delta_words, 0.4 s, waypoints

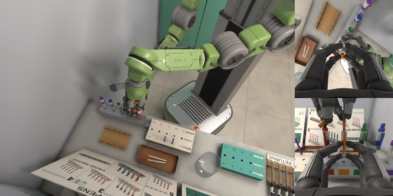R -88 748 381, -31 -7 -95, -95 -4 32, 7, tips 18 -11 146, 18 12 146, -18 11 146, -18 -11 146. L -70 664 381, -17 98 3, -20 -6 98, 4, tips 18 10 148, 18 -10 147, -18 -15 150, -18 8 149. Base. Camera 833, -1 86 51, 100 2 0

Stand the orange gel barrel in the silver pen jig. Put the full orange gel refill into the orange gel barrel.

R right 0 tipaway 0 close 7t500516492i501478489m501480490r501519491 L right 0 open 25t500516498i500490499m500510497r500492497
